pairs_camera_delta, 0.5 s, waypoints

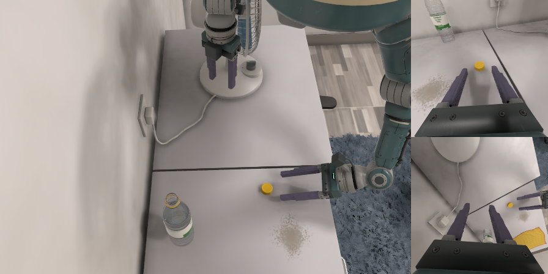R 41 -144 960, 5 58 81, 81 46 -38, 46. L 210 128 1023, -88 16 44, 13 -82 56, 58. Camera 1813, -6 -58 -82

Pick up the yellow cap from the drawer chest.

R: position x=+0 y=+0 z=+0 | L: position x=-43 y=+9 z=+21 rotation rx=-0.5 ry=+0.1 rz=+0.0
